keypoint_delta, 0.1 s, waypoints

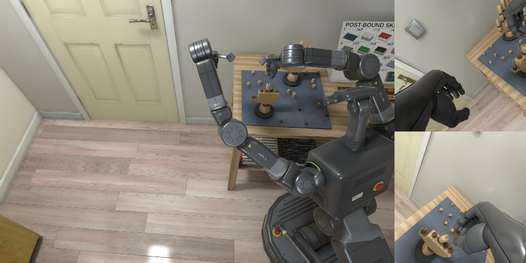R 287 868 884, 0 100 2, -12 -2 99, 7, tips 15 35 124, 22 59 127, 4 54 125, -12 70 122, -28 72 109. L 30 813 848, 0 100 0, -26 0 -97, 28, tips 15 -25 124, 21 -68 125, 4 -69 125, -12 -70 122, -28 -72 109. Base. Camera 1917, -3 83 56, 100 4 0

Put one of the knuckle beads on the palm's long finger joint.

R501502501498499505500499493t499511496i499496499m501494497r500500500l500500500 L500500499502500507499500498t500500500i500500500m500501500r500500500l500500500 B500500500
